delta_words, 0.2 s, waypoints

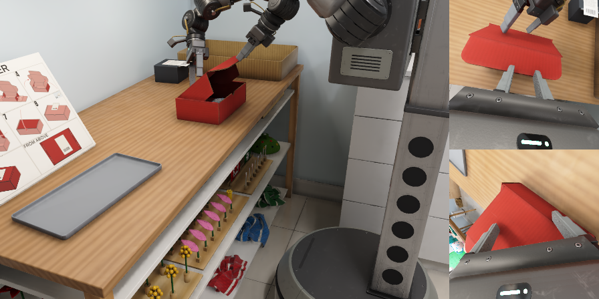R -104 410 1402, 1 82 -57, -27 55 79, 110. L 57 321 1368, -57 78 25, 40 0 92, 40. Base. Camera 1283, 0 44 90, 100 1 0

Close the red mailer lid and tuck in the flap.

R right 2 down 2 near 1 tipnear 1 tipright 1 close 1 L left 6 down 25 away 2 tipaway 1 tipleft 1 open 1 B500500500
